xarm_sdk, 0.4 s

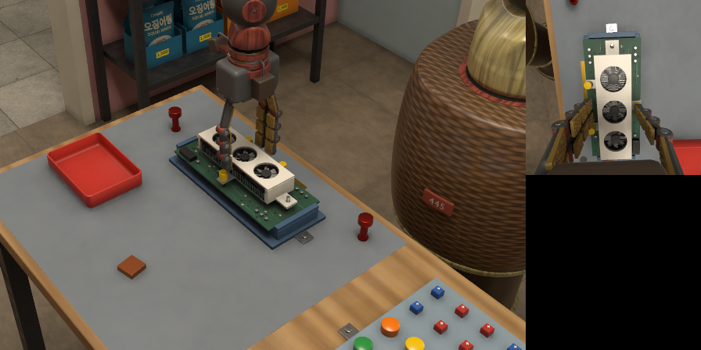R 416 -257 88, 0 0 -100, 100 -9 0, 73. Camera 1139 458 885, -56 -52 -64, -70 71 3
arm.set_servo_cartesian([416.4, -256.9, 87.7, 179.8, -0.2, 84.9])
arm.set_gripper_position(468)

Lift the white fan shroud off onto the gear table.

arm.set_servo_cartesian([417.9, -257.1, 86.7, 179.8, -0.3, 84.1])
